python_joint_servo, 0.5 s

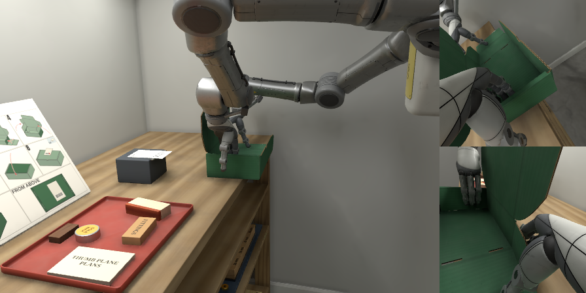R joints 45 31 -15 56 88 -88 -43, 685 -239 875, -34 32 -88, 49 86 13, 104, tips 9 -11 133, 25 113 135, 7 113 136, -11 113 131. L joints 89 43 -110 108 80 -26 8, 578 46 897, -3 16 -99, -20 97 17, 72, tips 12 -13 134, 25 -100 135, 7 -102 136, -12 -105 132. Torso joints 778. Base. Camera 126 950 1226, 45 -85 -26, -89 -46 -4
right.servo_j([0.791, 0.540, -0.267, 0.985, 1.542, -1.532, -0.751])
right.gripper.move(0.104)
right.move_thumb(0.009, -0.011, 0.133)
right.move_index(0.025, 0.113, 0.135)
right.move_middle(0.007, 0.113, 0.136)
right.move_ring(-0.011, 0.113, 0.131)
left.servo_j([1.554, 0.748, -1.928, 1.885, 1.393, -0.459, 0.143])
left.gripper.move(0.072)
left.move_thumb(0.012, -0.013, 0.134)
left.move_index(0.025, -0.100, 0.135)
left.move_middle(0.007, -0.102, 0.136)
left.move_ring(-0.012, -0.105, 0.132)
torso.move(0.778)
base.move(0.000, 0.000, 0.000)

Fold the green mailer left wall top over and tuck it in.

right.servo_j([0.795, 0.519, -0.243, 0.894, 1.586, -1.542, -0.878])
right.gripper.move(0.093)
right.move_thumb(0.012, 0.012, 0.137)
right.move_index(0.027, 0.102, 0.138)
left.servo_j([1.530, 0.745, -1.921, 1.869, 1.388, -0.432, 0.129])
left.gripper.move(0.068)
left.move_thumb(0.013, -0.017, 0.134)
left.move_index(0.025, -0.099, 0.135)
torso.move(0.777)
